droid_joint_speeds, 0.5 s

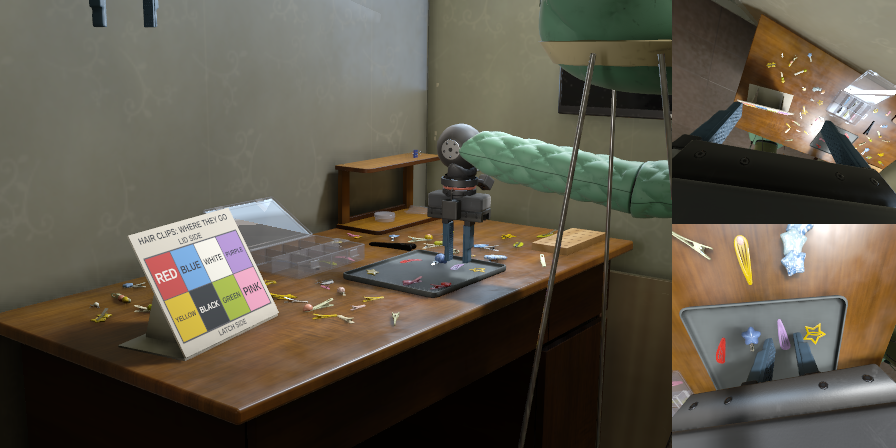R joints -16 17 14 111 21 -98 88, 466 -486 29, 0 0 -100, -100 7 0, 27. L joints 87 23 -87 87 -93 91 -117, 849 -6 470, 0 0 -100, 0 -100 0, 110. Torso joints 904. Base. Camera -112 1153 450, 45 -87 -20, -89 -46 0

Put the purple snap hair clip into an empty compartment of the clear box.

[0.00, -0.01, -0.01, -0.04, -0.01, 0.04, -0.01, 0.76, 0.00, 0.00, 0.00, 0.00, 0.00, 0.00, 0.00, 0.00, 0.000, 0.000, 0.000, 0.000]
